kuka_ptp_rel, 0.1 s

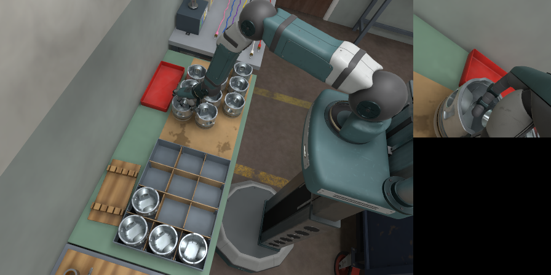R joints 24 82 88 -25 -7, 564 -213 95, -5 -5 -100, 95 -32 -3, 60, tips 17 9 125, 20 50 120, 4 117 123. Torso joints 959. Base. Camera 391 491 1069, 3 -51 -86, -96 -27 12

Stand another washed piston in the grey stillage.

PTP_REL {A1 -0.48, A2 -3.59, A3 3.42, A4 0.12, A5 -0.02}
GRIP(44.7)
SET_thumb({thumb_x -1.2, thumb_y -0.5, thumb_z 0.2})
